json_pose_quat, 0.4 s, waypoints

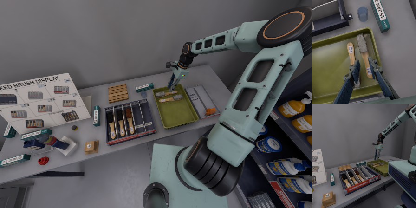R 512 99 88, -11 27 -96, 93 37 0, 28. Base. Camera -11 142 696, 53 6 -85, 11 -99 0
{"arm": {"position": [0.512, 0.099, 0.088], "rotation": [0.123, -0.557, -0.817, -0.082], "gripper": 0.028}, "base": [0.000, 0.000, 0.000]}

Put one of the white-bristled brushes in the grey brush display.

{"arm": {"position": [0.520, 0.095, 0.034], "rotation": [0.121, -0.554, -0.820, -0.081]}}
